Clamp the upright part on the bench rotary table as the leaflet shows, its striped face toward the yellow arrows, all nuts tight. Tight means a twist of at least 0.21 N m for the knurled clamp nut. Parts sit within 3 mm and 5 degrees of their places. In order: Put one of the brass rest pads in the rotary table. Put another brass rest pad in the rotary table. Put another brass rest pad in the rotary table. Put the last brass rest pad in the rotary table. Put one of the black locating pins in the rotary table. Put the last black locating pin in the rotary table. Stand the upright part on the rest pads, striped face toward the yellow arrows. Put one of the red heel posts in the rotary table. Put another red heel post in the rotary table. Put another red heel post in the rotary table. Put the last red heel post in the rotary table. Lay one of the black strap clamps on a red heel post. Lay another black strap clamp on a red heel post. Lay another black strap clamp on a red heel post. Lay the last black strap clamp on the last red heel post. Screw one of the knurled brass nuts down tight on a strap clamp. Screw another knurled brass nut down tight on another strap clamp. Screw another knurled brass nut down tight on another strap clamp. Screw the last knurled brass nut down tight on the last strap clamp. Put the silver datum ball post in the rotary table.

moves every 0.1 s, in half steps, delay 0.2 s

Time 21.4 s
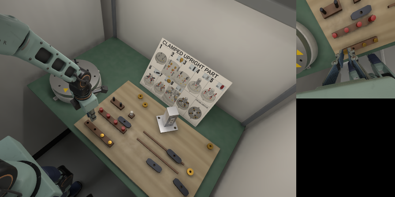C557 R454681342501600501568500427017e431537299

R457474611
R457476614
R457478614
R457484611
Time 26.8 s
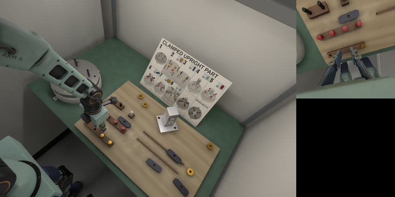C557 R466687325501600502575501433033e440538294

R504530495
R500516500
hold
R500500500
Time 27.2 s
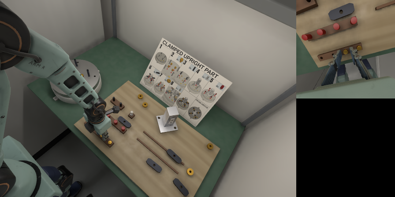C557 R468695321500600501575500434033e448542298

hold
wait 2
R500500500500500500467
hold
hold
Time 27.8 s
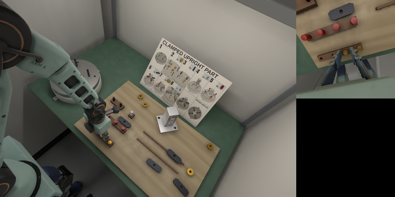C557 R468695322501600501575500434033e448542299

hold
hold
hold
R498490501
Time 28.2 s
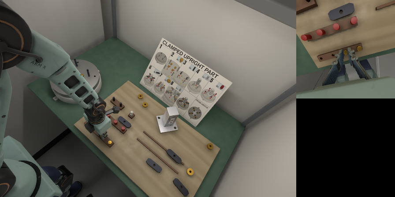C557 R468695322501600501575500434017e448542299

R498472501
R496458508
R491452525
R485456552500498500500
